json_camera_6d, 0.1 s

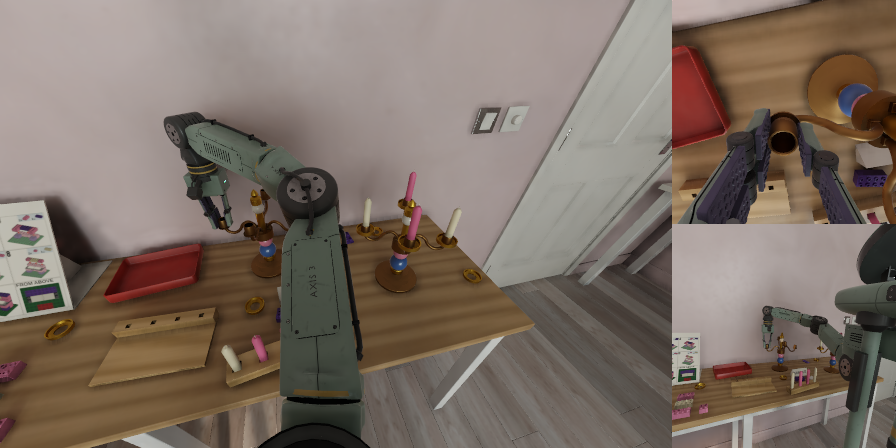R -328 -12 647, 0 80 60, 100 -3 3, 23. Base. Camera 561, 0 -80 -59
{"arm": {"position": [-0.328, -0.012, 0.647], "rotation": [-0.042, -0.596, 0.802, 0.999, -0.028, 0.031], "gripper": 0.023}, "base": [0.000, 0.000, 0.000]}

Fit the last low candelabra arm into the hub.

{"arm": {"position": [-0.328, -0.012, 0.647], "rotation": [-0.043, -0.596, 0.802, 0.999, -0.029, 0.032], "gripper": 0.044}, "base": [0.000, 0.000, 0.000]}
